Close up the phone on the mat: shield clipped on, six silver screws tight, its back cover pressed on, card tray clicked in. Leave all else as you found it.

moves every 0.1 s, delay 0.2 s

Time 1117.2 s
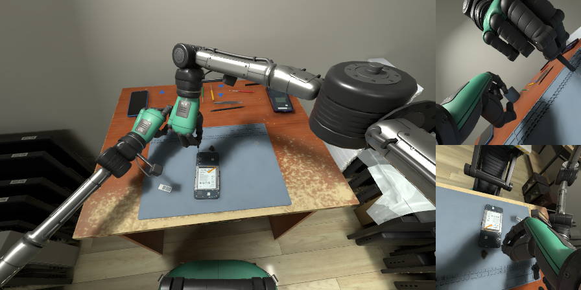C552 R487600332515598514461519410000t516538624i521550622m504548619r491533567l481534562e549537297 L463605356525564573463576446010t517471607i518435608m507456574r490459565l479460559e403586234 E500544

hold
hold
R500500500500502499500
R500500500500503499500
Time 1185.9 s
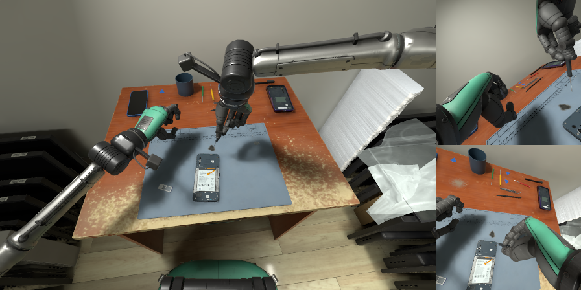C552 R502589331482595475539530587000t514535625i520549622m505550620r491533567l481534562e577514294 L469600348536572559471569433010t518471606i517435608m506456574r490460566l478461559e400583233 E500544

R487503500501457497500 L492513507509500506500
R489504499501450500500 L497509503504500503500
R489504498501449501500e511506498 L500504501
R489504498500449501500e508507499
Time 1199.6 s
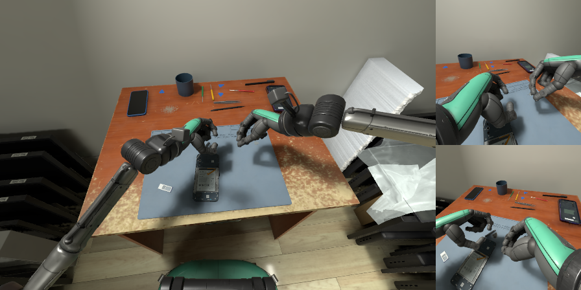C552 R518594326439577484488511599000t515535625i521546619m505548620r491533567l481534562e619537262 L505599327576565505499509400010t518471606i517435608m506456574r490460566l478461559e421595234 E500544

hold
hold
hold
R507494499499500501500 Lt500499500i500501500
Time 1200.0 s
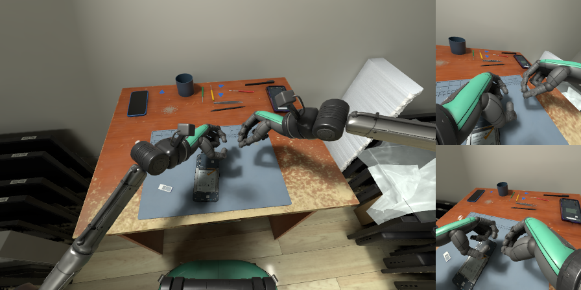C552 R518595327437576483487511599000t515535625i521546619m505548620r491533567l481534562e619537262 L509600324580560499499500400010t518471606i517435608m506456574r490460566l478461559e423596234 E500544

R515487499498499503500 Lt500496499i501504499m500500498r500500498l501500499
R526479498497498506500 L499500500499497502500t500499500i500501500m499500500r500501500l501500500
R533474497496497507500 L497501501498493504500t500497499i500503499m500500499r500500499l500500499
R537471497496497508500 L495501502496489506500t500500501i500501500m500500501r500500501l500500501
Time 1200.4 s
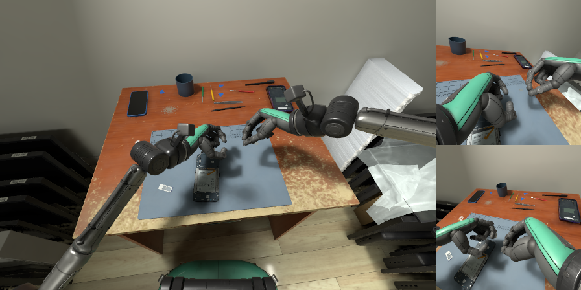C552 R525589326434572480485513598000t515535625i521546619m505548620r491533567l481534562e622535257 L508600325579562501502499400007t518469606i518437608m506457573r490460566l479461559e423596234 E500544

R536472497496497508500 L494502502494486508500t500500499i500502499
R529476498496498507500 L493502503494484509500t500501500i500500501
R521482498497498505500 L492502503494484509500
R511490499498498503500 L492501504494484509500e514502509
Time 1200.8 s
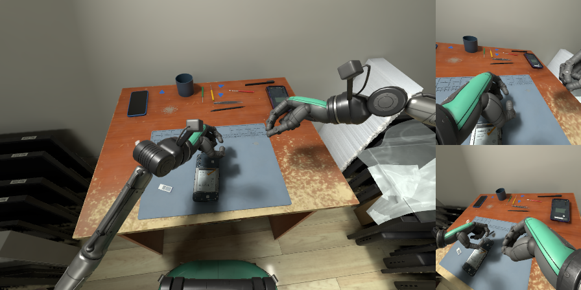C552 R538578325428564474481517597000t515535625i521546619m505548620r491533567l481534562e627532246 L505601326571570511522493403006t518469606i518438608m506457574r490460566l479461560e430598232 E500544

L493501504493484510500e507500517
L493502505493484510500i500500499e503498522
L493502504494484509500e503497523
L492501504494484509500e503495525
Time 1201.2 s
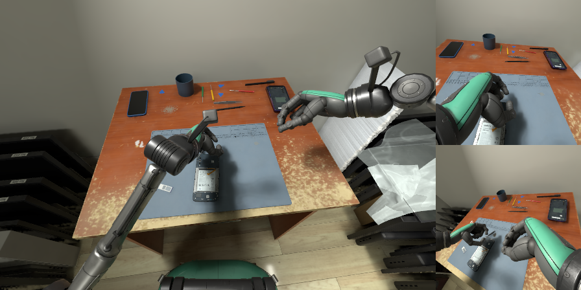C552 R540576325427563473479517596000t515535625i521546619m505548620r491533567l481534562e627531245 L501602328558580518544489411007t518469606i518437608m506457574r490460566l479461560e434598237 E500544

L492501504494484510500e505494527
L493501505493484510500e506492529
L493502505493484509500e507492528
L493502505494484509500e512493524
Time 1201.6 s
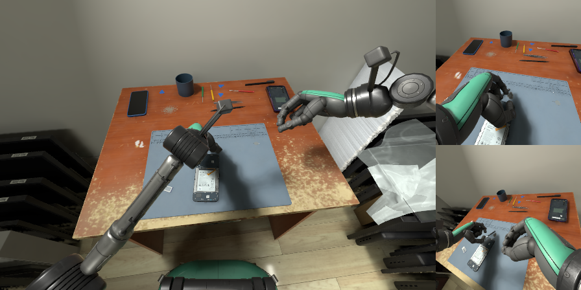C552 R540576324427563473479517596000t515535625i521546619m505548620r491533567l481534562e627531245 L498603330542588522564489424007t518469606i518437607m506457574r490460566l479461560e436596247 E500544

L493502505494484509500
L493502504493484509500
L493501504493484509500
L494502505494485509500e527495511
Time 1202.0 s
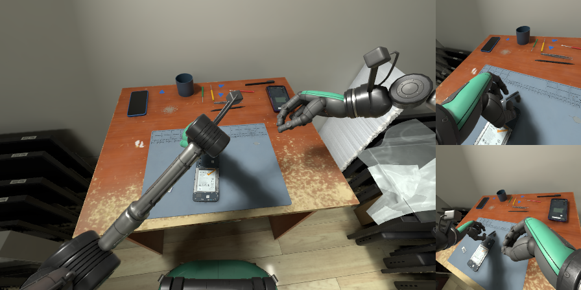C552 R540576324427563473479517596000t515535625i521546619m505548620r491533567l481534562e627531245 L494604332526594522581492442007t518469606i518437607m506457574r490460566l479461560e442594256 E500544

L494502506494485509500e540498499
L494505504494486508500e544500491
L495509502495488507500e537499491
L497516501497493505500e515499496
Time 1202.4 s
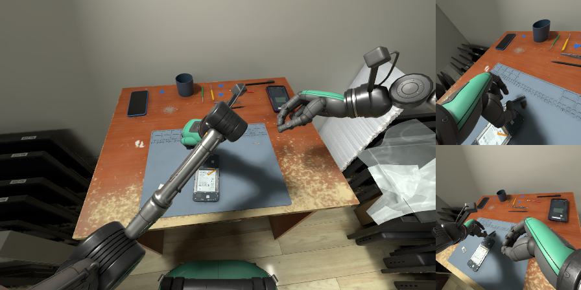C552 R540577324427563473479517596000t515535625i521546619m505548620r491533567l481534562e627531245 L491606334511598518591497460007t518469606i518437607m506457574r490460566l479461560e457593256 E500544

L498520501499497503500e498500500
L498519501500499501500e490501502
L499515500e491501502
L500508500e494501501
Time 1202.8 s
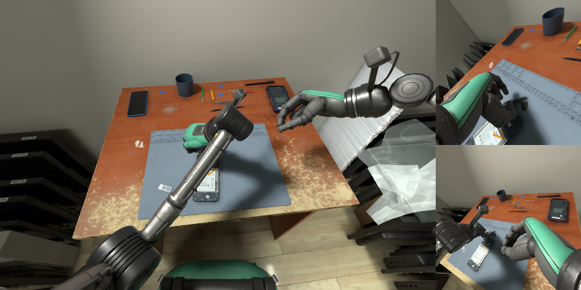C552 R540577325427563473479517596000t515535625i521546619m505548620r491533567l481534562e627531245 L490613334506598516593500464007t518469606i518437607m506457574r490460566l479461560e459593256 E500544

hold
hold
hold
hold
L500502500500501500500
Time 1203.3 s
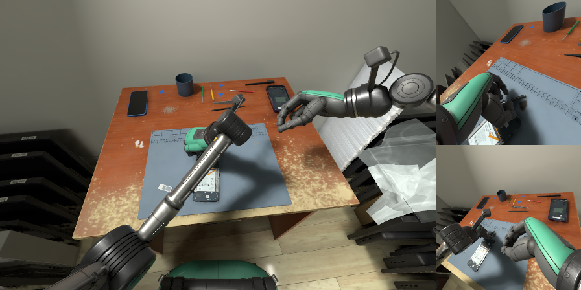C552 R540576324427563473479517596000t515535625i521546619m505548620r491533567l481534562e627531245 L490614334506598516593500464007t518469606i518437607m506457574r490460566l479461560e457593256 E500544

L499504500500502500500e492500502
L498507499500503500500e488501502
L497508499500504500500e487501502
L498508499500504500500e491502499
L499505500500503500500e494501499
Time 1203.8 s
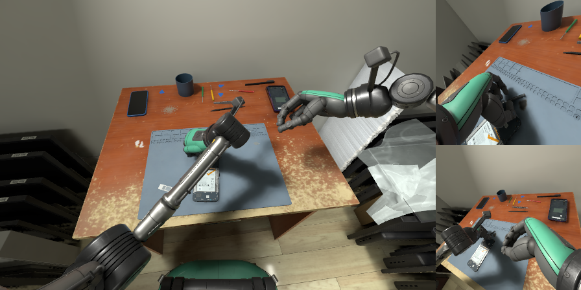C552 R540577325427563473479517596000t515535625i521546619m505548620r491533567l481534562e627531245 L490617334507598516592500460007t518469606i518437607m506457574r490460566l479461560e454593257 E500544

L500502500
hold
L499500500
hold
hold
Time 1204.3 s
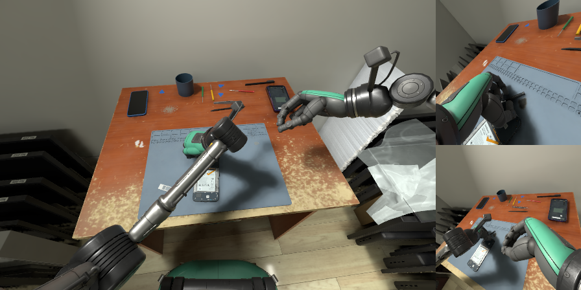C552 R540576324427563473479517596000t515535625i521546619m505548620r491533567l481534562e627531245 L490619334507598516591500458007t518469606i518437607m506457574r490460566l479461560e452593256 E500544

L500500500
L500501500
L500502500
hold
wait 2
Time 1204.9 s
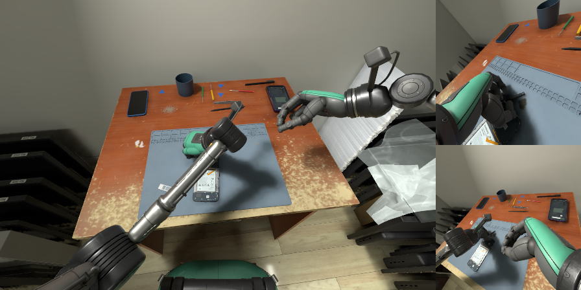C552 R540576324427563473479517596000t515535625i521546619m505548620r491533567l481534562e627531245 L490619334507598516591500458007t518469606i518437607m506457574r490460566l479461560e452593256 E500544

L500500500
L500501500
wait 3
L500500499
L500501499
hold
L500501500
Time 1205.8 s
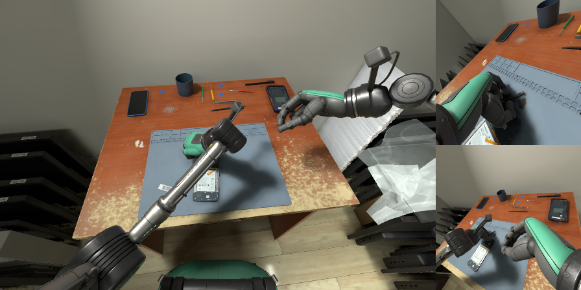C552 R540576324427563473479517596000t515535625i521546619m505548620r491533567l481534562e627531245 L490620334507598516591500458007t518469606i518437607m506457574r490460566l479461560e452593256 E500544

Lt499500501
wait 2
Lt500496500i501505500
hold
Lt500496500
Li500505500
Lt499498500
